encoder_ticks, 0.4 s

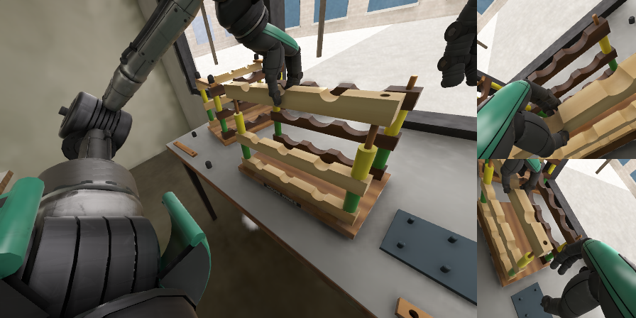R joints 151 29 -91 106 109 -72 45, 420 50 1123, 1 0 -100, 80 60 0, 41, tips 14 19 125, 24 75 125, 6 74 125, -10 40 66, -21 39 60. L joints 146 80 -95 121 90 -90 41, 466 299 1066, 0 1 -100, -100 -1 0, 22, tips 15 -28 124, 24 -65 126, 5 -65 125, -10 -43 56, -22 -41 51. Torso joints 146. Base. Head 50 28. Camera 172 70 1196, 43 68 -60, 74 -64 -20
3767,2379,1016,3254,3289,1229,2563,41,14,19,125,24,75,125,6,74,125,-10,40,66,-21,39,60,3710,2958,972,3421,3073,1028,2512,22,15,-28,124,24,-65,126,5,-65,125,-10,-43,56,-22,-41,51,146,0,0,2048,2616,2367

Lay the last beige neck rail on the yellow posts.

3767,2379,1016,3255,3290,1229,2563,41,15,18,124,24,75,125,6,75,125,-10,40,66,-21,39,59,3679,2982,961,3456,3045,1059,2525,7,18,-62,110,21,-47,119,5,-49,118,-10,-43,55,-22,-41,51,146,0,0,2048,2616,2367
